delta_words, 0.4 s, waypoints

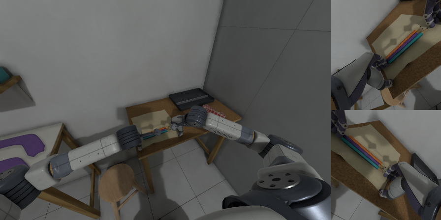R 66 506 423, 0 100 1, -50 -1 86, 42, tips 15 18 124, 21 75 126, 4 75 125, -12 76 121, -28 78 109. L -134 506 340, 0 100 1, 25 1 -97, 43, tips 15 -18 124, 21 -75 125, 4 -75 125, -12 -76 122, -28 -78 109. Camera 520, 0 63 78, 100 0 0

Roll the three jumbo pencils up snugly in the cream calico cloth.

R left 2 down 4 away 3 tipaway 0 close 15t500506500i500489500m500491500r500491500l500491500 L left 1 down 4 away 4 tipaway 0 close 23t501494500i500509500m500508500r500509500l500509500
